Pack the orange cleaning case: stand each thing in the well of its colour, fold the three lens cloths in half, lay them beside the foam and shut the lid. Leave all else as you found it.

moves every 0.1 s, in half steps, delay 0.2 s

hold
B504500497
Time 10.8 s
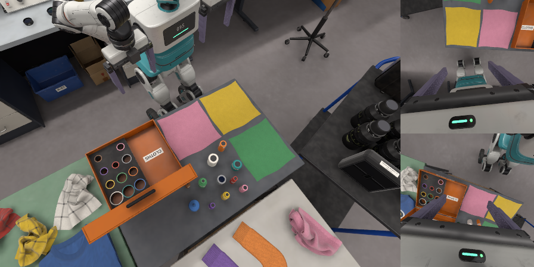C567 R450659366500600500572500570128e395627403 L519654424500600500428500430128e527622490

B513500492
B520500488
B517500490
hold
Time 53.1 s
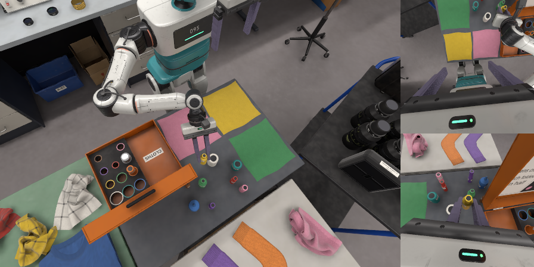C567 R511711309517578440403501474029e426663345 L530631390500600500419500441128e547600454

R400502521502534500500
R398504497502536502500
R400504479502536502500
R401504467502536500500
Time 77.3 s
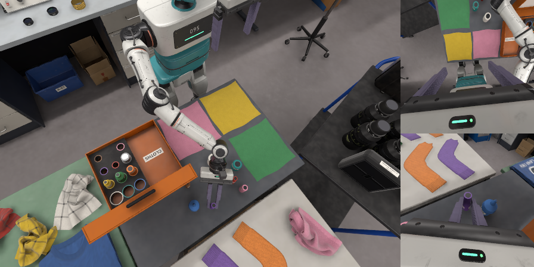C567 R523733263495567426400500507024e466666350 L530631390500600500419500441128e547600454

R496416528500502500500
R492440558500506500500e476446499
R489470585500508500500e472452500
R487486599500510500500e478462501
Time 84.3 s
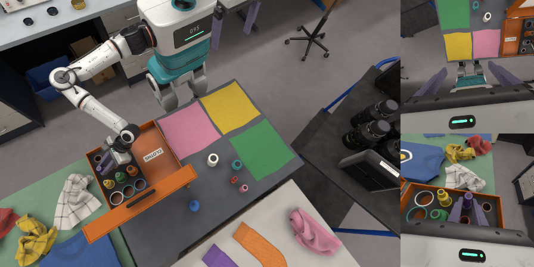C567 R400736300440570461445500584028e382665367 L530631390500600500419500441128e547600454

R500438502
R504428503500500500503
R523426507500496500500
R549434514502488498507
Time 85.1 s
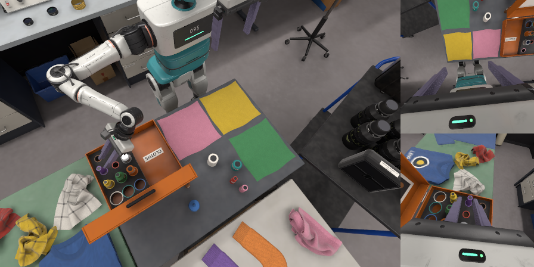C567 R412714304446572456437500578040e380663368 L530631390500600500419500441128e547600454

R597496533509478495500
R597496533509478495505
R599496533507478495500
R599496533507476495505
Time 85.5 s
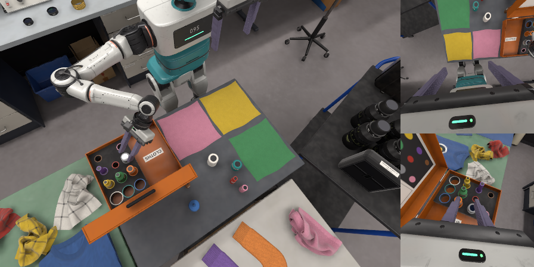C567 R436713312457576452423498564049e391657359 L530631390500600500419500441128e547600454

R597496533507476493500e556472475
R597494533507478493504
R597494533509478495500
R599496533509476495504
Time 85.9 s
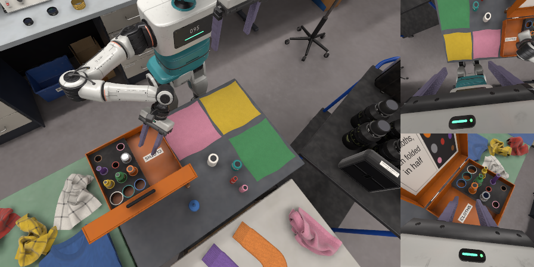C567 R455712318468580449414498551058e400653354 L530631390500600500419500441128e547600454

R599498527507476495500
R600500521507474495500e566482486
R601504511509474495500
R604506504508474497500
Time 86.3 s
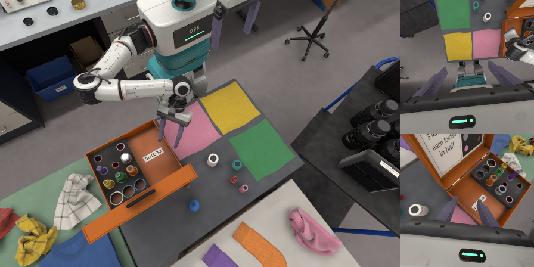C567 R477711325479583449406499535062e415649349 L530631390500600500419500441128e547600454

R603508495508472497500
R602510489508472497503
R599514483508472499500
R600514479508472499500
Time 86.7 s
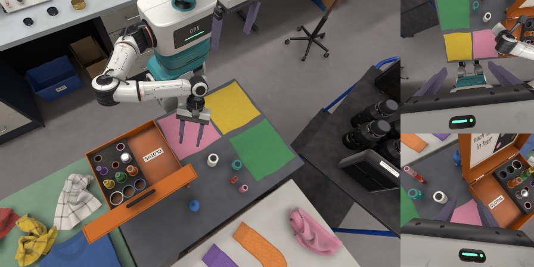C567 R500712325491587451401498515062e430647347 L530631390500600500419500441128e547600454

R598514476508472499500e562508502
R598514474506470499500e562508506
R598514474506470499500e563514508
R598516476506472499500e569520511
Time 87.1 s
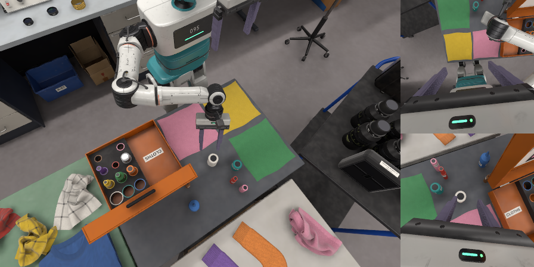C567 R522715321500590457400498494062e445649347 L530631390500600500419500441128e547600454

R598514476506472499500e570518517
R594516478506474499500
R576526478504478499500
R553538481504484499500
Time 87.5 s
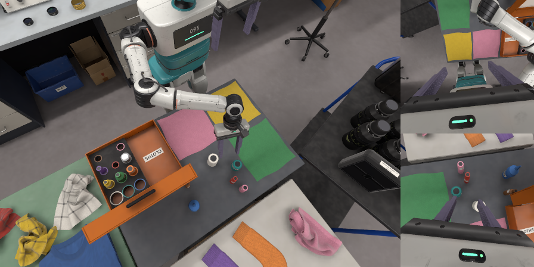C567 R543719316509593463404498473065e461652349 L530631390500600500419500441128e547600454

R528542484
R512538487498498498500
R503524492
hold
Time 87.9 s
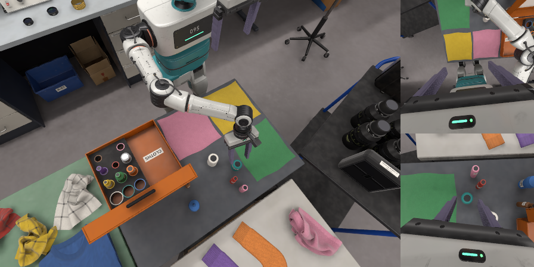C567 R553727313512594467407500464065e472659354 L530631390500600500419500441128e547600454

hold
hold
R501516496
R503534492
R503544490
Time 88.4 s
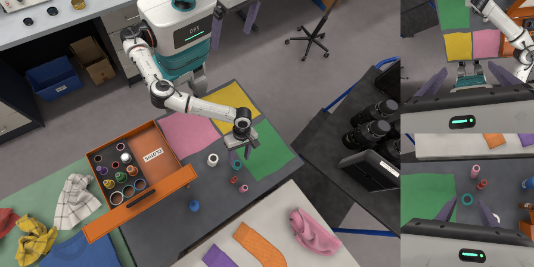C567 R554729312513593466407500464065e472660353 L530631390500600500419500441128e547600454

R503544490
R505538493
R503528494
R501514496
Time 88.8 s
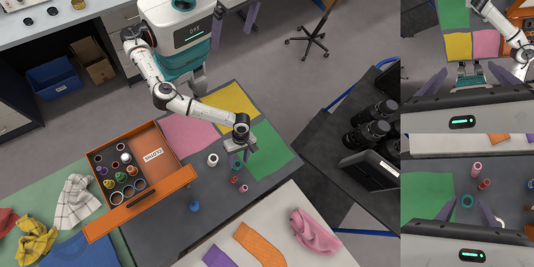C567 R554737310513593466407500464065e474665354 L530631390500600500419500441128e547600454

hold
hold
R500500500500500500496
hold
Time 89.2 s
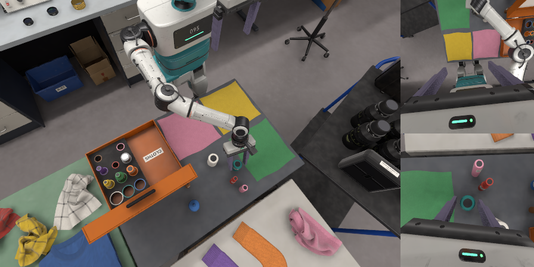C567 R555741309513593466407500464065e475667355 L530631390500600500419500441128e547600454

hold
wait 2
R500500500500500500496
hold
R500500500500500500496
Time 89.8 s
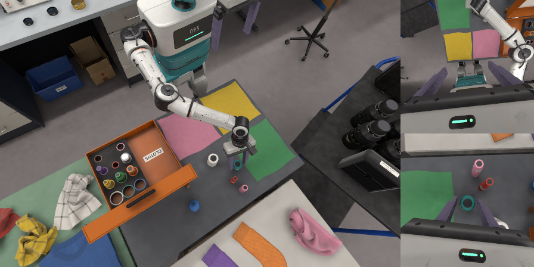C567 R555741309513593466407500464057e475667355 L530631390500600500419500441128e547600454

hold
R500500500500500500496
hold
R500500500500500500496
